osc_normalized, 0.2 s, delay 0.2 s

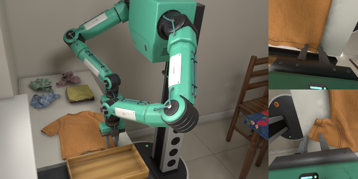R 293 21 801, 0 0 -100, 100 1 0, 34. L 365 252 800, -1 0 -100, -100 0 1, 33. Base. Camera 681 1152 1633, -36 -79 -49, -92 38 7

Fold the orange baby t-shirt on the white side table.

[-0.002, 0.001, -0.013, 0.000, 0.000, 0.000, 0.38, -0.003, 0.001, -0.013, 0.000, 0.000, 0.000, 0.40, 0.000, 0.000, 0.000]
